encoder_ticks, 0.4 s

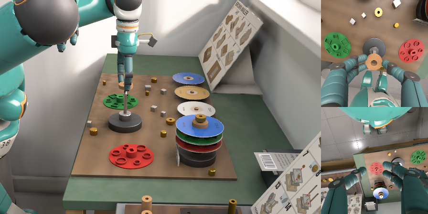R joints 145 47 -54 109 -50 108 -163, 303 -21 307, 0 0 -100, 0 100 0, 37, tips 0 -28 145, 12 27 147, -12 27 147. L joints 116 72 -58 121 -71 100 5, 417 157 146, 0 -1 -100, 27 -96 1, 33, tips 0 25 145, 12 -24 146, -12 -25 146. Torso joints 352. Base. Camera 571 -882 567, -5 90 -43, 100 7 5
3696,2583,1433,3288,1478,3280,195,37,0,-28,145,12,27,147,-12,27,147,3365,2863,1383,3428,1236,3190,2105,33,0,25,145,12,-24,146,-12,-25,146,352,0,0,2048

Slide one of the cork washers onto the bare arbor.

3696,2583,1433,3288,1478,3280,195,37,0,-28,146,12,26,147,-12,26,147,3349,2867,1381,3436,1225,3176,2102,18,0,20,144,12,-22,146,-12,-21,146,352,0,0,2048
